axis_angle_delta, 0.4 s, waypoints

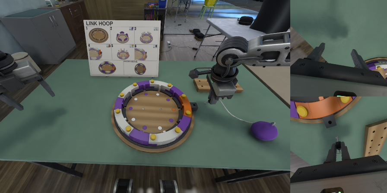R 423 -263 82, 8 -22 -97, 99 -4 9, 15. L 360 391 130, 0 0 -100, 69 -72 0, 83. Base. Head 2 47. Camera 120 2 416, 68 2 -73, 3 -100 0

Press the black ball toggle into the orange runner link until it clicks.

right position: -0.4 5.7 1.4; rotation: -0.98 0.05 0.21 35.4; gripper: 0.0
left position: 0.0 0.0 0.0; rotation: -0.91 -0.40 -0.02 0.1
base: 0.0 0.0 0.0
head: -0.1 0.0
